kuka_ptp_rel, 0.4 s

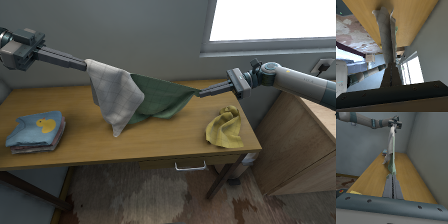R joints 67 57 -80 89 -27 56 -91, 614 -184 966, 0 95 -30, 100 0 0, 2. L joints 85 64 -77 98 -33 64 -67, 586 217 1136, -1 -91 -41, 100 -1 0, 2. Torso joints 696. Base. Head -5 49. Camera 133 -6 1419, 65 -5 -75, -8 -100 0

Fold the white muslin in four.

R: GRIP(0.0)
L: GRIP(0.0)
